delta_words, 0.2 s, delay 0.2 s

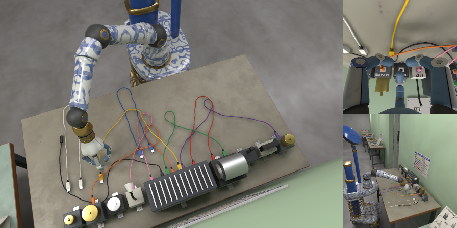R -269 1025 210, 21 84 -50, 96 -27 -5, 30, tips 0 -23 133, 20 11 133, -19 11 132. Base. Camera 1086, 2 92 40, 100 -2 0

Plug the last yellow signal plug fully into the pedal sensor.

R left 22 down 24 near 18 tipnear 1t500500500i500500500m500500500 B500500500
